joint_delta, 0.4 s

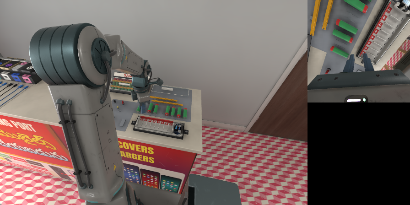R joints 58 17 -29 113 10 53 55, 111 -429 64, 0 1 -100, -53 85 0, 25. Torso joints 564. Base. Head -77 42. Camera -59 69 585, 16 -72 -68, -98 -22 0

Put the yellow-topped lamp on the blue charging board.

R466558592399495533436500 T499 B500500500
